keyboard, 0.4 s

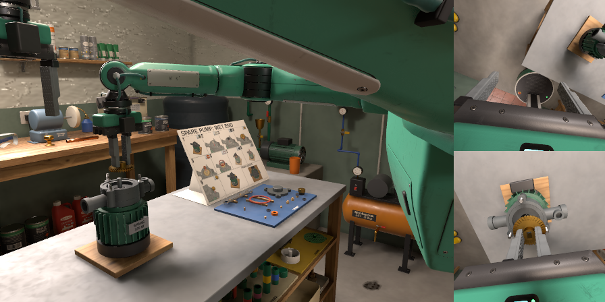R -267 196 790, 0 100 -1, 59 1 80, 21. L -294 40 451, 0 100 0, 34 0 94, 110. Base. Camera 1265, 0 21 98, 100 1 0

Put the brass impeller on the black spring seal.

R> a6 f7 s4 x8
